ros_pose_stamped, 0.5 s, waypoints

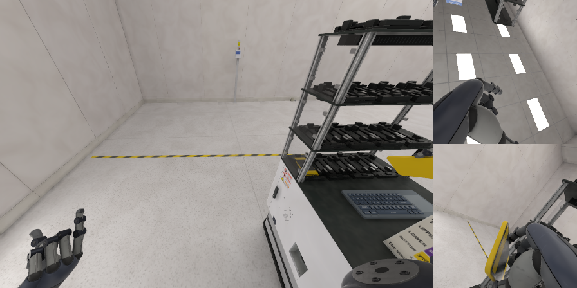R 195 -654 339, 46 33 -83, 71 42 56, 47, tips 15 5 124, 15 90 125, 6 45 63, -10 43 56, -22 42 51. L 407 243 271, 83 11 55, 14 91 -39, 72, tips 15 12 123, 15 -106 123, 6 -44 74, -10 -41 66, -22 -39 59. Base. Head -20 34. Camera 134 -30 598, 77 -28 -57, -34 -94 0
right_pose: {position: {x: 0.1953, y: -0.6540, z: 0.3388}, orientation: {x: 0.466, y: 0.834, z: 0.268, w: 0.125}}
right_gripper: {position: 0.0473}
right_thumb: {thumb_x: 0.0150, thumb_y: 0.0050, thumb_z: 0.1242}
right_index: {index_x: 0.0146, index_y: 0.0898, index_z: 0.1253}
right_middle: {middle_x: 0.0064, middle_y: 0.0448, middle_z: 0.0628}
right_ring: {ring_x: -0.0099, ring_y: 0.0428, ring_z: 0.0557}
right_little: {little_x: -0.0217, little_y: 0.0421, little_z: 0.0512}
left_pose: {position: {x: 0.4071, y: 0.2433, z: 0.2705}, orientation: {x: -0.143, y: 0.452, z: -0.154, w: 0.867}}
left_gripper: {position: 0.0719}
left_thumb: {thumb_x: 0.0146, thumb_y: 0.0123, thumb_z: 0.1229}
left_index: {index_x: 0.0151, index_y: -0.1057, index_z: 0.1235}
left_middle: {middle_x: 0.0065, middle_y: -0.0435, middle_z: 0.0740}
left_ring: {ring_x: -0.0101, ring_y: -0.0405, ring_z: 0.0657}
left_little: {little_x: -0.0217, little_y: -0.0388, little_z: 0.0593}
base: {forward: 0.0000, left: 0.0000, turn_left: 0.000}
head: {pan: -0.351, tilt: 0.601}

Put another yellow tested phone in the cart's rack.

right_pose: {position: {x: 0.1944, y: -0.6547, z: 0.3390}, orientation: {x: 0.466, y: 0.834, z: 0.268, w: 0.125}}
right_gripper: {position: 0.0314}
right_thumb: {thumb_x: 0.0158, thumb_y: 0.0307, thumb_z: 0.1216}
right_index: {index_x: 0.0170, index_y: 0.0640, index_z: 0.1241}
right_middle: {middle_x: 0.0064, middle_y: 0.0443, middle_z: 0.0635}
right_ring: {ring_x: -0.0101, ring_y: 0.0427, ring_z: 0.0557}
right_little: {little_x: -0.0207, little_y: 0.0408, little_z: 0.0525}
left_pose: {position: {x: 0.4061, y: 0.2427, z: 0.2710}, orientation: {x: -0.143, y: 0.452, z: -0.153, w: 0.867}}
left_gripper: {position: 0.0715}
left_index: {index_x: 0.0151, index_y: -0.1058, index_z: 0.1235}
left_middle: {middle_x: 0.0065, middle_y: -0.0443, middle_z: 0.0733}
left_ring: {ring_x: -0.0101, ring_y: -0.0402, ring_z: 0.0653}
left_little: {little_x: -0.0215, little_y: -0.0388, little_z: 0.0593}
base: {forward: 0.1402, left: -0.0157, turn_left: -0.231}
head: {pan: -0.348, tilt: 0.601}
